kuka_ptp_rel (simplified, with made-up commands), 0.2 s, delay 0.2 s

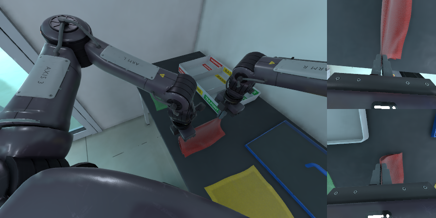R joints 110 23 -123 86 -66 20 17, 540 -137 907, -1 0 -100, -71 -71 1, 3. L joints 105 23 -108 120 -66 -2 141, 384 18 908, 12 -13 -98, -71 -71 0, 3. Torso joints 703. Base. Camera 128 24 1407, 58 19 -79, 31 -95 0

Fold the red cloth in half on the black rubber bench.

R: PTP_REL {A1 -3.84, A2 -4.92, A3 -1.14, A4 -7.55, A5 1.72, A6 0.92, A7 -1.14}
R: GRIP(32.8)
L: PTP_REL {A1 -1.52, A2 1.41, A3 -3.87, A4 -2.95, A5 3.86, A6 -1.16, A7 -5.01}
L: GRIP(32.7)
